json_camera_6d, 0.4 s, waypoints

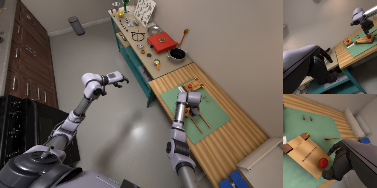R 376 131 765, -24 37 90, 89 44 6, 34, tips 15 13 124, 23 80 126, 5 43 74, -11 40 66, -27 38 59. L -125 -73 671, 29 24 93, -79 61 9, 24, tips 15 -20 125, 23 -73 125, 5 -44 74, -11 -40 66, -27 -38 59. Base. Camera 1720, 0 -43 -90
{"right": {"position": [0.376, 0.131, 0.765], "rotation": [0.376, -0.817, 0.437, 0.895, 0.443, 0.058], "gripper": 0.034, "thumb": [0.015, 0.013, 0.124], "index": [0.023, 0.080, 0.126], "middle": [0.005, 0.043, 0.074], "ring": [-0.011, 0.040, 0.066], "little": [-0.027, 0.038, 0.059]}, "left": {"position": [-0.125, -0.073, 0.671], "rotation": [0.542, 0.756, -0.368, -0.788, 0.609, 0.088], "gripper": 0.024, "thumb": [0.015, -0.020, 0.125], "index": [0.023, -0.073, 0.125], "middle": [0.005, -0.044, 0.074], "ring": [-0.011, -0.040, 0.066], "little": [-0.027, -0.038, 0.059]}, "base": [0.000, 0.000, 0.000]}

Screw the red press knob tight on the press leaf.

{"right": {"position": [0.370, 0.118, 0.710], "rotation": [0.376, -0.816, 0.439, 0.895, 0.443, 0.058], "gripper": 0.034, "thumb": [0.015, 0.013, 0.124], "index": [0.023, 0.080, 0.126], "middle": [0.005, 0.043, 0.074], "ring": [-0.012, 0.040, 0.065], "little": [-0.027, 0.038, 0.059]}, "left": {"position": [-0.125, -0.073, 0.671], "rotation": [0.542, 0.756, -0.368, -0.788, 0.609, 0.088], "gripper": 0.024, "thumb": [0.015, -0.020, 0.125], "index": [0.023, -0.073, 0.125], "middle": [0.005, -0.043, 0.074], "ring": [-0.011, -0.040, 0.066], "little": [-0.027, -0.038, 0.059]}, "base": [0.000, 0.000, 0.000]}
